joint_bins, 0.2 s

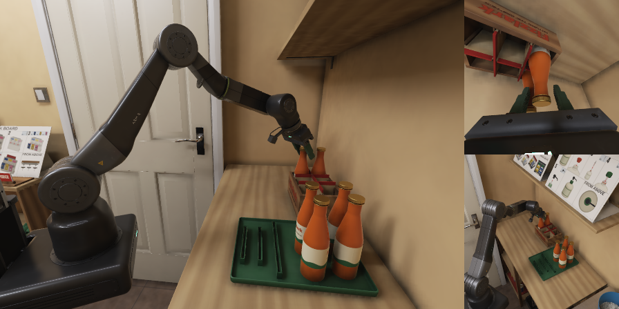R joints -9 47 61 -4 37 7, 799 46 177, 56 5 -83, -9 100 0, 48. Torso joints 463. Base. Camera 281 -590 414, 31 90 -29, 94 -33 -1

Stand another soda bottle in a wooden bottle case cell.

128 127 126 128 131 128 111 128 128 128 128
